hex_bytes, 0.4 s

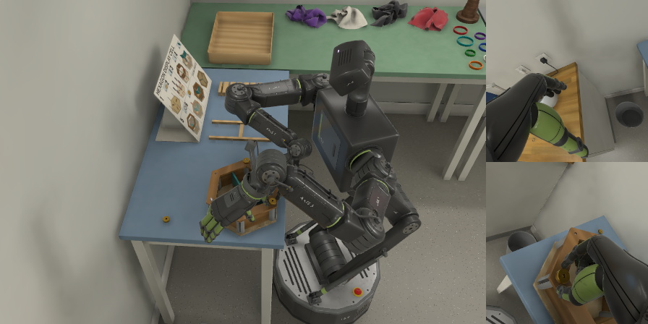R 64 1240 927, 0 100 0, -91 0 -41, 17, tips 11 23 125, 20 66 126, 7 45 69, -10 42 62, -22 41 56. L -63 920 617, 1 100 0, 97 -1 26, 96, tips 15 12 123, 21 -106 124, 4 -106 125, -13 -107 122, -28 -104 102. Base. Camera 2207, -2 75 67, 100 3 0

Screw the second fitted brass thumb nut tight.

7FC801800800800800FFF8158C67F67F97387DD8008008008008008008008008008047FE800800800800000800800800800800800800800800800800800800800800800800800
